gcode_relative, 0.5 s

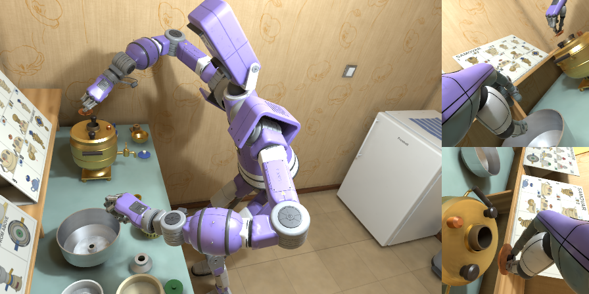R 588 -228 303, 58 -25 -77, 39 92 0, 3, tips 15 34 124, 16 59 125, 7 45 63, -10 43 56. L 509 233 201, 46 -45 -77, -54 54 -64, 34, tips 15 -23 124, 24 -71 125, 6 -71 125, -10 -40 66. Base. Camera 527 893 909, -35 -75 -56, -93 32 16

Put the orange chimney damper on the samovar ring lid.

T1 G91 G1 X-17.0 Y24.6 Z-19.3 A0.1 B-0.2 C4.4 S0.0
T2 G91 G1 X0.0 Y0.0 Z0.0 A0.0 B0.0 C0.0 S33.5
